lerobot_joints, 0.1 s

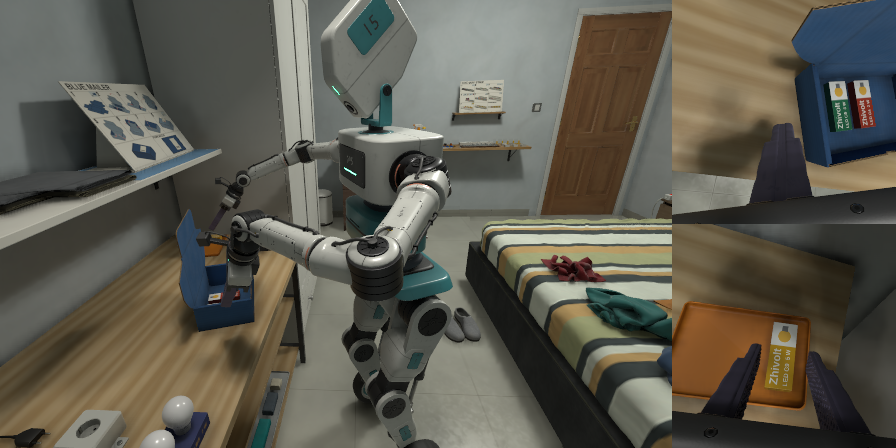R joints 70 73 -90 67 86 -33 9, 588 -614 83, 60 -12 -79, -20 -98 0, 51. L joints 72 45 -78 105 72 -65 59, 530 114 138, 32 -35 -88, -6 -94 34, 0. Torso joints 382. Base. Camera 461 860 616, -27 -89 -37, -95 31 -3
{"right_j1.pos": 70.0, "right_j2.pos": 72.8, "right_j3.pos": -89.9, "right_j4.pos": 66.9, "right_j5.pos": 86.1, "right_j6.pos": -32.6, "right_j7.pos": 9.4, "right_grip.pos": 40, "left_j1.pos": 72.3, "left_j2.pos": 45.3, "left_j3.pos": -78.4, "left_j4.pos": 104.9, "left_j5.pos": 72.1, "left_j6.pos": -64.5, "left_j7.pos": 59.1, "left_grip.pos": 0, "t1.pos": 381.7, "forward.pos": 0.0, "left.pos": 0.0, "turn_left.pos": 0.0}

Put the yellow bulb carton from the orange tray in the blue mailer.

{"right_j1.pos": 67.1, "right_j2.pos": 68.9, "right_j3.pos": -89.3, "right_j4.pos": 60.8, "right_j5.pos": 89.8, "right_j6.pos": -30.0, "right_j7.pos": 5.0, "right_grip.pos": 40, "left_j1.pos": 72.3, "left_j2.pos": 45.3, "left_j3.pos": -78.4, "left_j4.pos": 104.9, "left_j5.pos": 72.1, "left_j6.pos": -64.5, "left_j7.pos": 59.1, "left_grip.pos": 0, "t1.pos": 381.8, "forward.pos": 0.1, "left.pos": 0.0, "turn_left.pos": 0.0}
